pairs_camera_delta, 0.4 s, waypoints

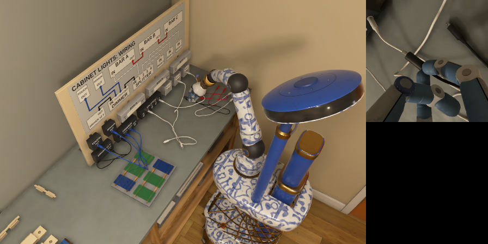R 40 -153 1827, -56 44 70, 79 53 30, 13, tips 0 29 102, 7 -2 142, -7 -2 142. Base. Camera 1360, 0 -65 -76

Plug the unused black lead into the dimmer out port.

position x=-46 y=+30 z=-72 rotation rx=-1.7 ry=+8.4 rz=+4.3 grip=+2 thumb thumb_x=+0 thumb_y=+0 thumb_z=+0 index index_x=-16 index_y=-2 index_z=-10 middle middle_x=+16 middle_y=-1 middle_z=-10 | base forward=+0 left=+0 turn_left=+0.0
